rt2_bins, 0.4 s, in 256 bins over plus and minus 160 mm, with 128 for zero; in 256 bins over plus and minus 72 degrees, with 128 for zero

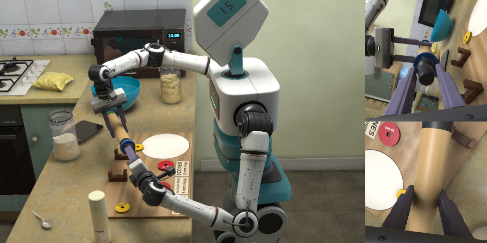R 507 -78 154, -18 -5 -98, 95 25 -19, 43. L 461 103 158, 25 -97 0, -42 -11 -90, 37. Base. Camera 413 1594 1074, -8 -88 -47, -99 11 -4

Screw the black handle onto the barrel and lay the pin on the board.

0 128 128 128 128 129 128 189 128 128 129 120 160 127 182 128 128 128
